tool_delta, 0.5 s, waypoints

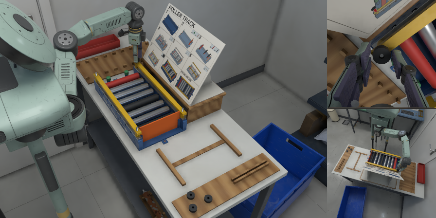R -122 942 1385, -1 100 0, -15 0 -99, 34. Base. Camera 1076, 1 68 73, 100 -1 0

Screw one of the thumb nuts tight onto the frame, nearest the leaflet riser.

R500500502500500510489 B500500500
